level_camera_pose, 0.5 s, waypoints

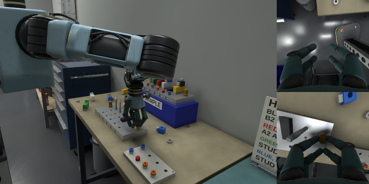R -7 377 739, 0 100 0, 71 0 -71, 16, tips 18 -16 131, 19 16 131, -19 7 128, -19 -7 127. L -549 258 1122, 0 100 0, 46 0 -89, 32, tips 19 24 131, 19 -24 131, -19 -24 131, -19 24 131. Base. Camera 1288, 1 30 95, 100 -2 0
R498594435500600500571500429016t500500500i500500500m500500500r500500500 L363564530500600500546500411032t500500500i500500500m500500500r500500500 B500500500

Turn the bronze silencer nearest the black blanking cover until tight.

R503594433500600500597500523019t500498500i500501500m500502500r500498500
